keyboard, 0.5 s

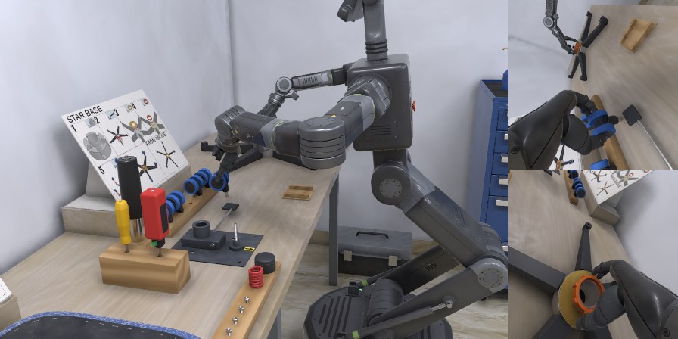R 30 517 1947, 1 100 1, -83 1 -55, 87, tips 15 -4 124, 24 98 125, 6 98 125, -10 40 66, -22 39 59. L -117 461 1335, -44 89 11, -24 0 -97, 41, tips 17 -19 124, 24 -74 125, 6 -74 125, -10 -43 56, -22 -42 51. Base. Camera 591, -1 32 95, 100 4 0

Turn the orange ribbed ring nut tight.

R> w1 q53 L> x15
